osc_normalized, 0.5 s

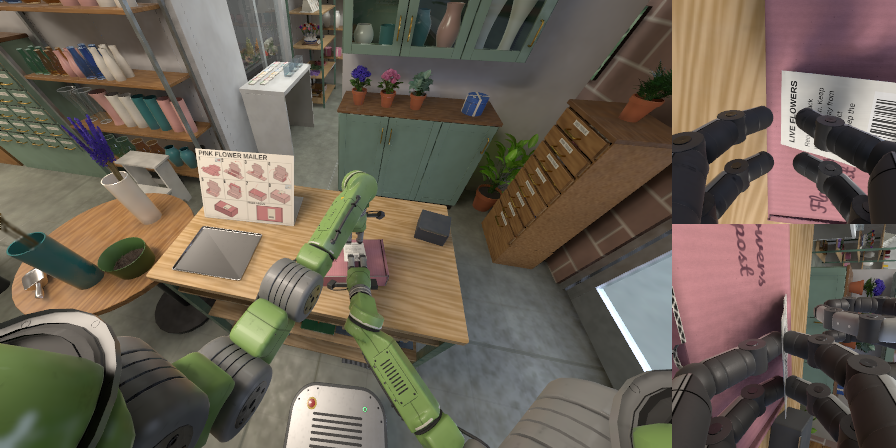R 511 -22 118, 91 9 -40, 40 4 92, 0, tips 18 -5 145, 18 6 146, -18 6 146, -18 -5 147. L 601 -9 134, 12 1 -99, -99 -10 -12, 15, tips 18 15 146, 18 -16 147, -18 -15 147, -18 15 147. Base. Camera 110 6 769, 65 6 -76, 9 -100 0

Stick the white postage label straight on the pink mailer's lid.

[-0.006, -0.001, -0.009, -0.001, 0.007, 0.001, 1.00, 0.000, 0.000, 0.000, 0.000, 0.000, 0.000, 0.000, 0.000, 0.000, 0.000, 0.000, 0.000, -0.037, -0.017, -0.246, 0.000, 0.000, 0.000, 0.76, 0.000, 0.000, 0.000, 0.000, 0.000, 0.000, 0.000, 0.000, 0.000, 0.000, 0.000, 0.000, 0.000, 0.000, 0.000]
